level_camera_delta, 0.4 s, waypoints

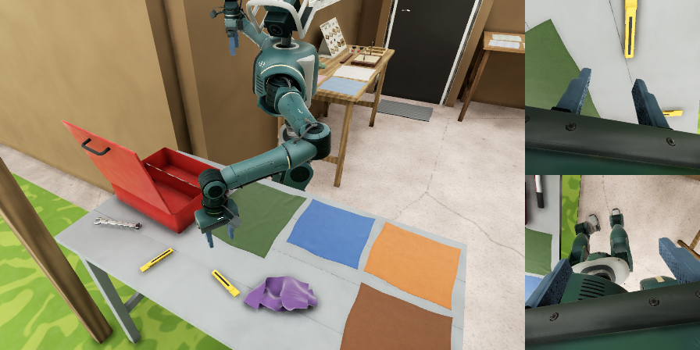R -131 364 1400, 0 100 0, 5 0 100, 110. L -138 686 602, 0 100 1, -87 0 -50, 53. Base. Camera 833, -1 60 80, 100 2 0

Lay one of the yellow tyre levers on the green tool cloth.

R500500500 L500553441499467501497 B500500500
